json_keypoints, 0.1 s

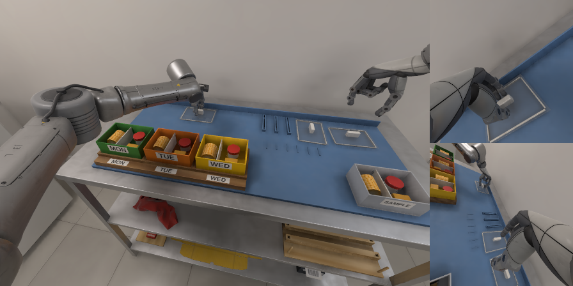R 596 -426 216, 0 0 -100, 82 57 0, 36, tips 13 15 134, 16 87 136, 7 47 80, -11 43 71. L 857 73 39, 0 0 -100, -98 21 0, 28, tips 15 -28 134, 26 -73 136, 7 -73 135, -11 -43 72. Base. Head 0 42. Camera 140 -2 490, 74 0 -67, 0 -100 0
{"right": {"points": [596.2, -425.8, 335.7, 573.4, -442.2, 215.7, 619.4, -410.3, 215.7], "thumb": [12.7, 14.9, 134.0], "index": [16.1, 87.0, 135.7], "middle": [6.6, 47.1, 80.0], "ring": [-10.6, 43.3, 71.2]}, "left": {"points": [857.2, 72.9, 159.4, 833.6, 78.1, 39.4, 880.8, 68.0, 39.4], "thumb": [14.9, -28.3, 134.1], "index": [25.6, -72.9, 135.7], "middle": [6.5, -72.7, 135.3], "ring": [-10.9, -43.4, 71.7]}, "base": [0.0, 0.0, 0.000], "head": [-0.002, 0.732]}

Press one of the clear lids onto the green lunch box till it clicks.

{"right": {"points": [596.1, -426.0, 335.7, 573.5, -442.2, 215.8, 619.3, -410.5, 215.7], "thumb": [12.6, 15.1, 134.0], "index": [16.1, 87.3, 135.6], "middle": [6.6, 47.1, 80.1], "ring": [-10.6, 43.3, 70.8]}, "left": {"points": [857.1, 72.8, 158.8, 833.4, 78.1, 38.8, 880.9, 67.9, 38.8], "thumb": [14.7, -28.1, 134.2], "index": [25.5, -72.6, 135.7], "middle": [6.5, -72.4, 134.9], "ring": [-10.8, -43.1, 71.7]}, "base": [0.1, 0.1, 0.000]}
